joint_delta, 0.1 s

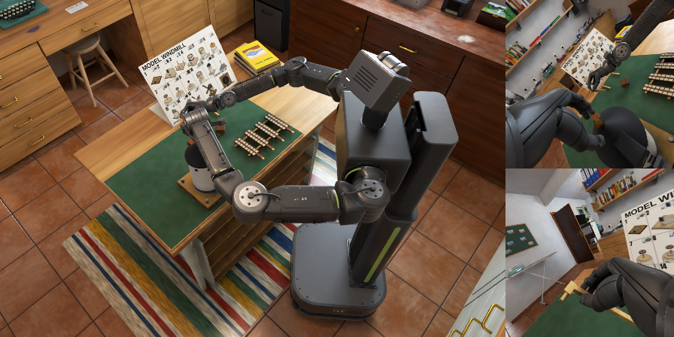R joints 59 52 -76 73 114 3 33, 695 -261 171, 50 78 -36, 86 -50 11, 4, tips 13 30 105, 20 46 106, 5 48 105, -8 35 49, -18 34 45. L joints 93 13 -81 72 91 -63 -1, 581 -63 296, 0 -2 -100, -51 86 -1, 36, tips 13 -15 105, 20 -64 105, 5 -63 105, -8 -34 56, -18 -33 50. Torso joints 684. Base. Camera 291 758 1226, 8 -60 -80, -100 -9 -3

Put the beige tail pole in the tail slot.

R456460525544471627550496t502508498i499495498m500497499r500500500l500500500 L486486468492481530517501t500500500i500500500m500500500r500500500l500500500 T496 B500500500
